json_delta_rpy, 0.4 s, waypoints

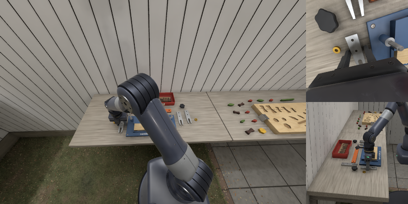R 401 364 13, 0 0 -100, 0 -100 0, 44. Base. Camera 19 152 673, 66 -3 -75, -4 -100 0

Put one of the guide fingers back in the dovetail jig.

{"arm": {"position": {"x": 0.2, "y": 0.7, "z": 0.8}, "grip": 0.00}}
